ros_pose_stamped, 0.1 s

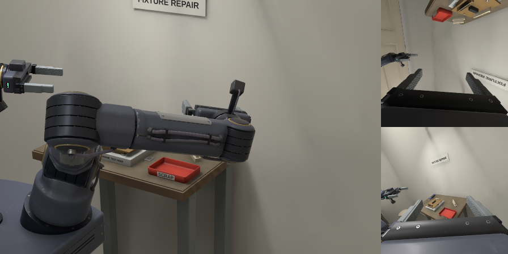R 240 -459 286, 82 57 -7, 55 -81 -19, 110. L 320 37 265, 42 -91 -7, 91 41 8, 110. Base. Camera -985 -996 769, 84 40 -37, 43 -90 0
right_pose: {position: {x: 0.2400, y: -0.4593, z: 0.2860}, orientation: {x: -0.715, y: -0.152, z: -0.627, w: 0.268}}
right_gripper: {position: 0.1100}
left_pose: {position: {x: 0.3199, y: 0.0366, z: 0.2648}, orientation: {x: 0.419, y: 0.600, z: -0.344, w: 0.588}}
left_gripper: {position: 0.1100}
base: {forward: 0.0000, left: 0.0000, turn_left: 0.000}

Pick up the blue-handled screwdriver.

right_pose: {position: {x: 0.2405, y: -0.4599, z: 0.2857}, orientation: {x: -0.715, y: -0.152, z: -0.628, w: 0.268}}
left_pose: {position: {x: 0.3203, y: 0.0361, z: 0.2648}, orientation: {x: 0.419, y: 0.600, z: -0.344, w: 0.589}}
base: {forward: 0.0195, left: -0.0184, turn_left: -0.070}
